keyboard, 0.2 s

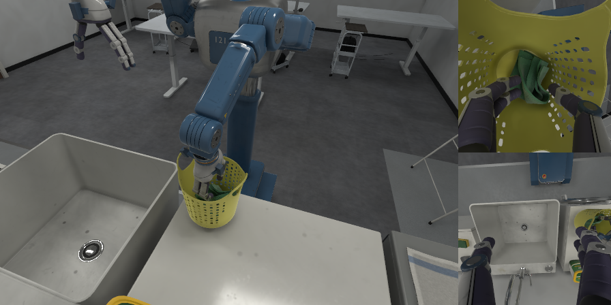R -315 257 651, 0 100 0, 95 0 -31, 126, tips 0 -75 146, 12 74 147, -12 74 147. L -25 545 482, 9 96 25, 55 -26 80, 44, tips 0 31 146, 12 -29 147, -12 -29 147. Camera 650, 2 66 75, 100 -4 0

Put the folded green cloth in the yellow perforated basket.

L> d1 f4 s1 e3 z22 thumb 0 2 0 index 0 -2 0 middle 0 -2 0
